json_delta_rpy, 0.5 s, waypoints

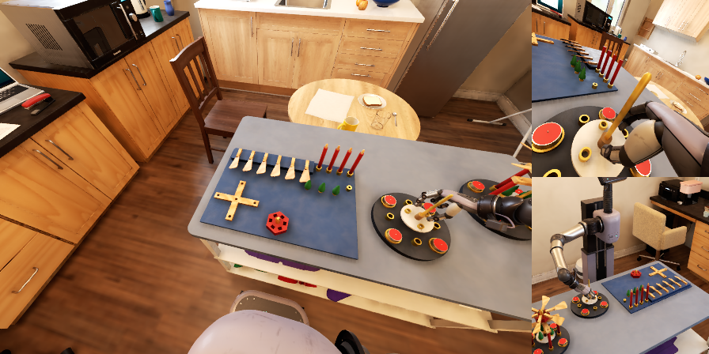R 480 -394 84, -15 37 -92, 89 46 4, 35, tips 13 16 104, 20 63 106, 5 64 106, -8 34 54. Base. Camera 121 14 607, 58 14 -81, 23 -97 0

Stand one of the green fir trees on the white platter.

{"arm": {"position": {"x": 61.9, "y": 85.7, "z": 33.1}, "rotation": {"roll": -9.1, "pitch": -3.4, "yaw": -5.2}, "grip": 0.46, "thumb": {"thumb_x": 0.0, "thumb_y": -1.3, "thumb_z": 0.0}, "index": {"index_x": 0.0, "index_y": -0.1, "index_z": 0.0}, "middle": {"middle_x": 0.0, "middle_y": 0.8, "middle_z": 0.0}, "ring": {"ring_x": 0.2, "ring_y": 0.0, "ring_z": 1.4}}, "base": {"forward": 0.0, "left": -0.2, "turn_left": 0.0}}
